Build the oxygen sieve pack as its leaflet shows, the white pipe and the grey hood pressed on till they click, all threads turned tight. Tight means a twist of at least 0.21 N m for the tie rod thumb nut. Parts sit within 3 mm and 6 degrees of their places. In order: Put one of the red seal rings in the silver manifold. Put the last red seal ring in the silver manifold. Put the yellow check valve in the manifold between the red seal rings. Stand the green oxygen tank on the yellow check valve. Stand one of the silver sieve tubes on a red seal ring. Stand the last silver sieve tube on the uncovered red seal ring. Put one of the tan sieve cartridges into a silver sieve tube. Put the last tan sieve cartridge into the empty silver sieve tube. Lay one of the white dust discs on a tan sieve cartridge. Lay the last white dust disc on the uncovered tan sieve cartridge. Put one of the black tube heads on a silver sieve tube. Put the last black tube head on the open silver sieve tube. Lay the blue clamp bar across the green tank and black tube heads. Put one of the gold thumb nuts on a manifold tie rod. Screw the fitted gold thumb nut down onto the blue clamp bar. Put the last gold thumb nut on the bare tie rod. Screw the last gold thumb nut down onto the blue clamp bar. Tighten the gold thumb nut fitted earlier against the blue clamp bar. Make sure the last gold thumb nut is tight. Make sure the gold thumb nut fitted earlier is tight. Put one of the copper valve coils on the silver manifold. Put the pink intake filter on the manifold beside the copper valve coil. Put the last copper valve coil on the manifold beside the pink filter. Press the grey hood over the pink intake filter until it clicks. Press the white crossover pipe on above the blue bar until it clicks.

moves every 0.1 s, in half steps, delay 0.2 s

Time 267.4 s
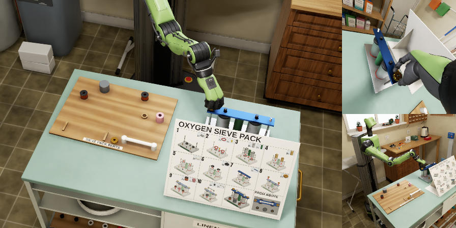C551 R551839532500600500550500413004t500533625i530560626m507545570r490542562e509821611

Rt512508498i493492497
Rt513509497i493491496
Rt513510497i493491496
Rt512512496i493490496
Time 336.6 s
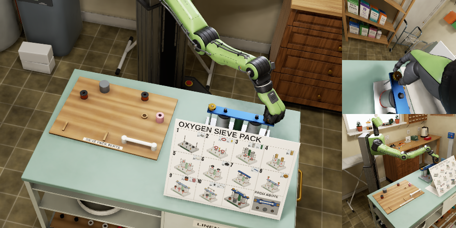C551 R605839518500600500563500423003t500535624i529561625m507544570r490542562e544810590

Rt513507498i493491496
Rt514507498i493491496
Rt515508498i493490496
Rt515509498i494490497
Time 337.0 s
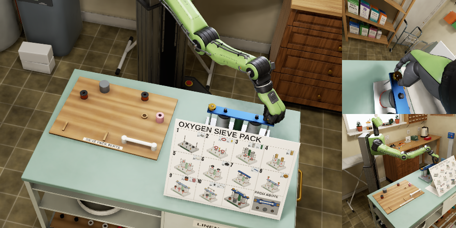C551 R605840518500600500563500423007t502532624i524563625m507544570r490542562e544810590

Rt515510497i495489496
hold
Rt510509498i499490497
Rt508502500i499498499
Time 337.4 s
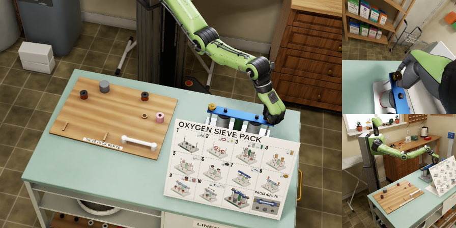C551 R605840518500600500564500423012t507528624i517565625m507544570r490542562e544810590

Rt508495501i499505500
Rt508495501i499505500
hold
hold
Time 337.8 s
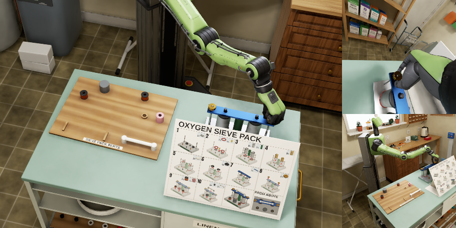C551 R605839518500600500564500423017t514524624i515569625m507544570r490542562e544810590

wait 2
Rm500500502r500500501
Rt500499500m499499504r500499503
Rm499499504r500499503
Rt500496500i500503500
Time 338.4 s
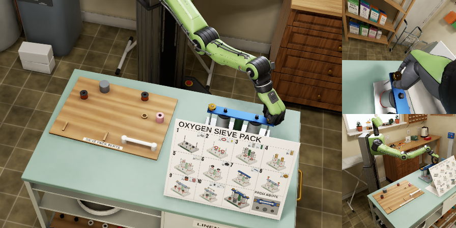C551 R605839518500600500563500423019t515523624i515571625m507544572r490541564e544810590

R498500499t499495500
R496500499t499495500
hold
hold
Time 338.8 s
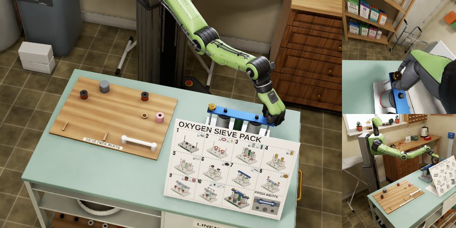C551 R605839518500600500563500423024t515519624i515573625m506543574r490541566e544810590

hold
Rt500507500i500495500
Rt500513500i500489500
Rt500513500i500489500
Rt501507499i501494499
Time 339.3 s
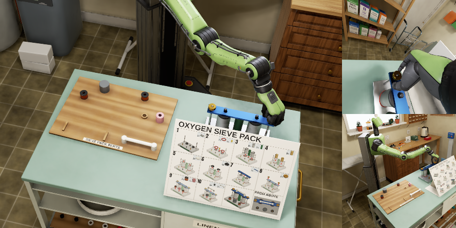C551 R605839518500600500563500422017t515524625i515569625m506543574r490541566e544810590

Rt502520493i503480493m500500498r500500498
Rt504535484i506466483m500500497r500500497
Rt505541479i507461478m500500497
Rt506543479i508460478m500500497r500500497
Rm500500497r500500497
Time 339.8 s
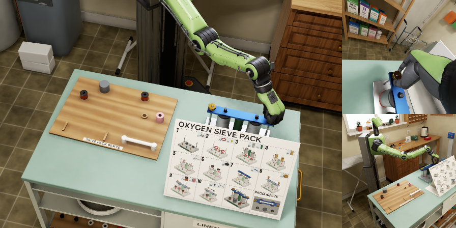C551 R605840518500600500563500423011t514529624i516565625m506543571r490541563e544810590

Rm500500497
Rm500500497r500501497
Rt510542478
hold
Rt511541479
